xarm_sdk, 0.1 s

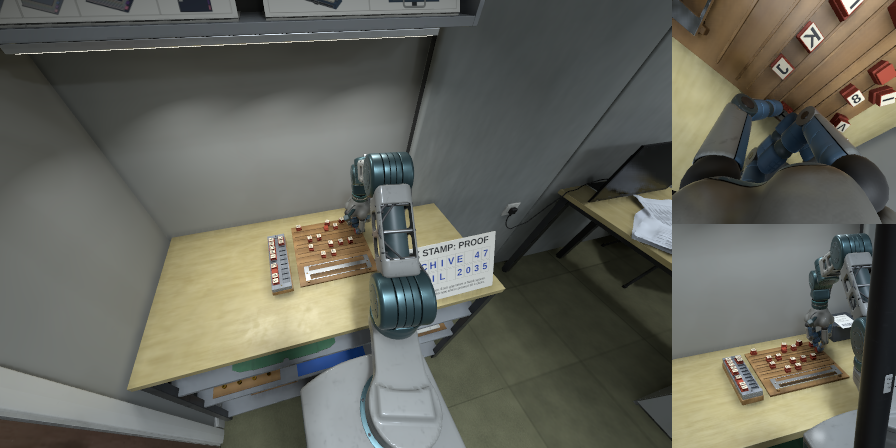R 665 -110 35, 0 0 -100, 100 0 0, 13, tips 0 -16 157, -23 0 97, 0 16 158, 15 0 128. Base. Camera 19 143 752, 68 -17 -71, -24 -97 0
arm.set_servo_cartesian([664.5, -109.6, 34.5, -179.9, 0.0, 90.0])
arm.set_gripper_position(70)
arm.move_thumb(0.0, -15.8, 157.3)
arm.move_index(-22.8, 0.0, 96.8)
arm.move_middle(0.0, 16.4, 158.0)
arm.move_ring(14.9, 0.0, 128.5)
base.move(0.0, 0.0, 0.0)

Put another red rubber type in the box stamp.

arm.set_servo_cartesian([664.5, -109.6, 36.8, -179.9, 0.0, 90.0])
arm.set_gripper_position(1)
arm.move_thumb(0.0, -11.0, 154.9)
arm.move_index(-23.5, 0.0, 98.4)
arm.move_middle(0.0, 8.8, 153.8)
arm.move_ring(18.1, 0.0, 125.5)
base.move(-0.1, 0.0, 0.0)
